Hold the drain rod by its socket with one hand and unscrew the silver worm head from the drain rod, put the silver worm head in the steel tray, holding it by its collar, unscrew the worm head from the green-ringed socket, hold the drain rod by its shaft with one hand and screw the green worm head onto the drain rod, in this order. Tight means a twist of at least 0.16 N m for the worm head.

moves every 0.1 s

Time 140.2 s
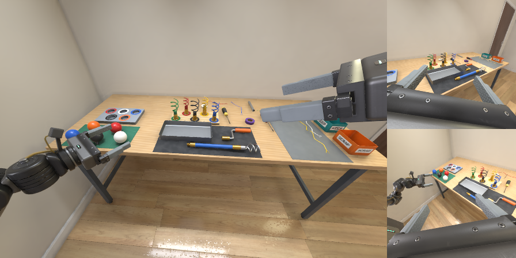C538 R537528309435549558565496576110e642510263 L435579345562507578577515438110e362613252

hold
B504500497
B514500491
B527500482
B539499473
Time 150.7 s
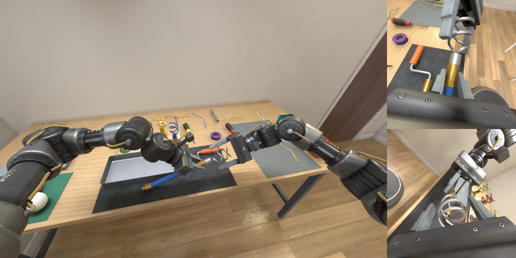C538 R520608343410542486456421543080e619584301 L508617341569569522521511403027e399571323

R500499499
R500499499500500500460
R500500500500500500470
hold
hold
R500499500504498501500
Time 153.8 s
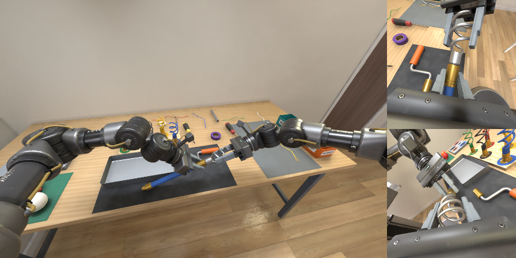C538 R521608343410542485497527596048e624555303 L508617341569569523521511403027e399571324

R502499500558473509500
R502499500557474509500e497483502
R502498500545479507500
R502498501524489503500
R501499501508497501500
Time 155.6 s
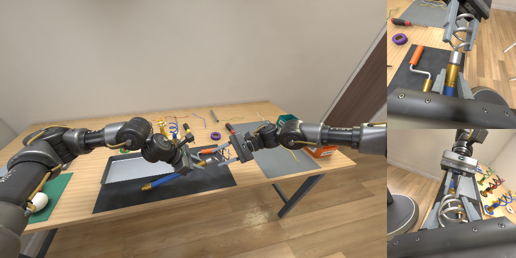C538 R521608343410542485463448577055e622550304 L508617341569569522521511403027e399572323

R502498501498501499500
R500499500495503499500
R499500499478511497500
R499501499459519494500
R499501499447525492500
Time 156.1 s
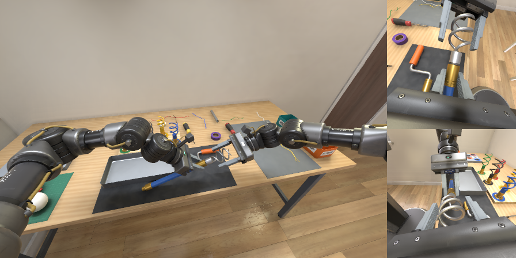C538 R521608343410542485477485596065e623552304 L508617341569569522521511403027e399572323

R499501500444526491500
R499500500443526491500
R499499499443527491500
R499499499443527491500e502509498
R500500499443527491500
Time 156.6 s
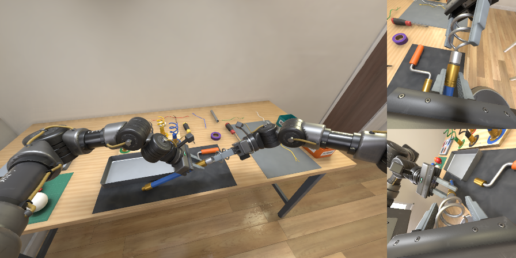C538 R521608343410542485524574563065e624559303 L508617341569569522521511403027e399572323

R500500500442527491500
R500500500443527491500
R500499500443526491500
R500499499443526491500
R500500499443527491500
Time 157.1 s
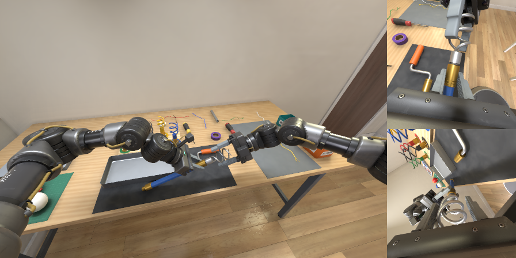C538 R521608343410542485544580458065e625565302 L508617341569569522521511403027e399572323

R500500499443527491500e500510499
R500500499443526491500
R499500500443526491500
R499500500443527491500
R500500500442527491500
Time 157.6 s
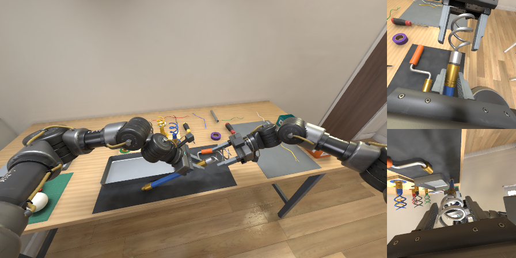C538 R521608343410542486514496401065e624572301 L508617341569569522521511403027e399572323

R500499499443527491500
R500499499442527491500
R499499499442526491500e496508501
R499500500442526491500
R500500500444526491500
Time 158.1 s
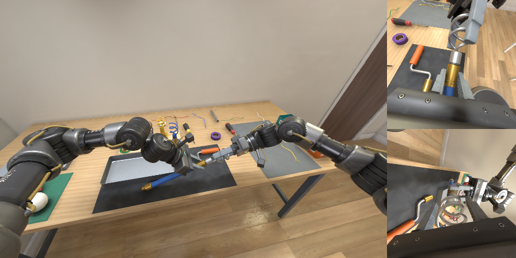C538 R521608343410542485468416456065e622577301 L508617341569569522521511403027e399572323

R500500499443527491500
R500500499443527491500
R500500500446525491500
R500499500465516494500
R499499500485507498500
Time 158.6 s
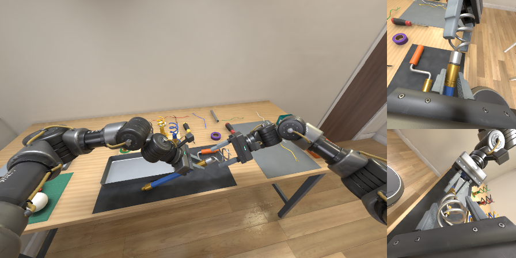C538 R521608343411542485456421542065e620583301 L508617341569569522521511403027e399572323

hold
R500500499
hold
hold
R500500500501500500471
R500500500502499500500
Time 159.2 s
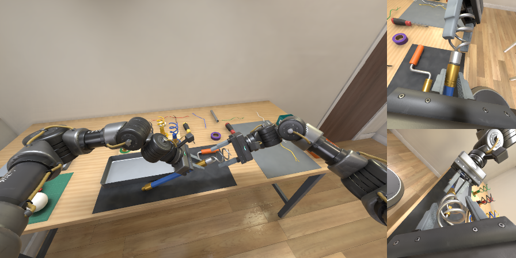C538 R521608343410542486456421542062e620584301 L508617341569569522521511403027e399572323

R500500499502499500500
R500499499506497501500
R500499499524489504500e504493500
R500499500543480507500
R500499500554475508500
